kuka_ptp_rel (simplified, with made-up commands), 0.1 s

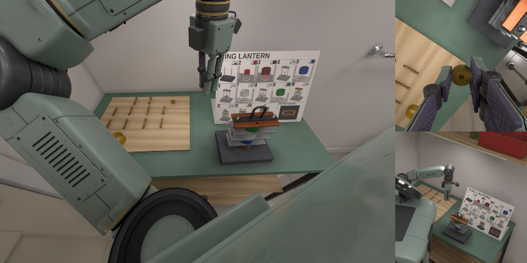R joints -30 121 57 106 49 109 -12, 512 -211 270, 0 1 -100, -99 -17 -1, 23. Torso joints 619. Base. Head -27 52. Camera 222 -34 482, 55 -28 -79, -45 -89 0

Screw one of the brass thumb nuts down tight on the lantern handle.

PTP_REL {A1 3.61, A2 0.68, A3 0.42, A4 -0.11, A5 -0.23, A6 -0.52, A7 -0.28}
GRIP(13.2)
